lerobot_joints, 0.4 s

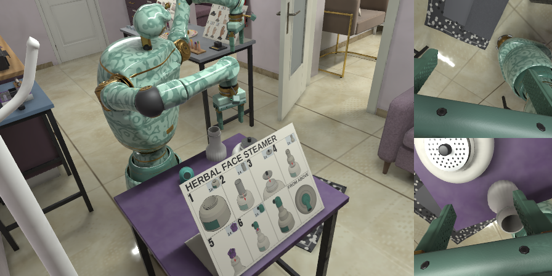R joints 119 28 -94 95 -114 112 -113, 531 -112 186, 0 0 -100, -60 -80 0, 74. L joints 37 134 -15 118 163 -100 41, 339 440 288, 0 0 -100, 0 -100 0, 110. Torso joints 209. Base. Camera 954 -1026 792, -42 72 -55, 89 44 -10
{"right_j1.pos": 119.2, "right_j2.pos": 28.1, "right_j3.pos": -94.3, "right_j4.pos": 94.6, "right_j5.pos": -113.6, "right_j6.pos": 112.0, "right_j7.pos": -113.4, "right_grip.pos": 67, "left_j1.pos": 37.3, "left_j2.pos": 134.3, "left_j3.pos": -15.3, "left_j4.pos": 118.3, "left_j5.pos": 162.5, "left_j6.pos": -99.6, "left_j7.pos": 40.9, "left_grip.pos": 100, "t1.pos": 209.5, "forward.pos": 0.0, "left.pos": 0.0, "turn_left.pos": 0.0}

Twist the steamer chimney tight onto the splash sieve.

{"right_j1.pos": 117.3, "right_j2.pos": 30.9, "right_j3.pos": -89.9, "right_j4.pos": 111.9, "right_j5.pos": -113.8, "right_j6.pos": 112.8, "right_j7.pos": -102.8, "right_grip.pos": 67, "left_j1.pos": 37.3, "left_j2.pos": 134.3, "left_j3.pos": -15.3, "left_j4.pos": 118.3, "left_j5.pos": 162.6, "left_j6.pos": -99.6, "left_j7.pos": 40.9, "left_grip.pos": 100, "t1.pos": 209.1, "forward.pos": 0.0, "left.pos": 0.0, "turn_left.pos": 0.0}
